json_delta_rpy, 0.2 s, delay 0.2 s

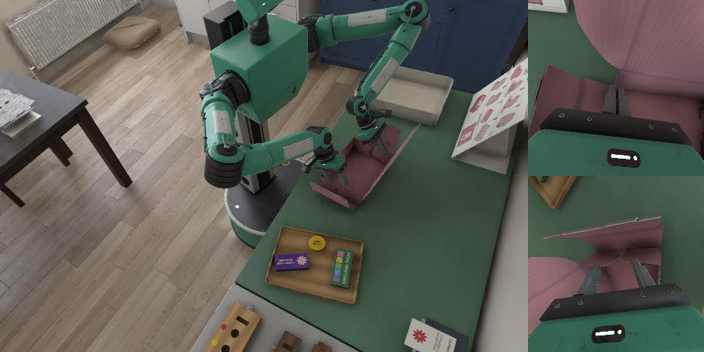R 504 -128 93, 36 9 -93, -93 -4 -36, 60. L 545 119 69, 62 5 -78, 8 -100 0, 2. Base. Camera 944 -818 1135, -49 40 -77, 72 68 -11

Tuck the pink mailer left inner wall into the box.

{"right": {"position": {"x": 3.0, "y": 0.6, "z": -7.6}, "rotation": {"roll": -0.9, "pitch": 10.6, "yaw": 0.9}, "grip": 0.56}, "left": {"position": {"x": -1.5, "y": 0.2, "z": -0.5}, "rotation": {"roll": 0.1, "pitch": -0.2, "yaw": -0.1}, "grip": 0.00}}
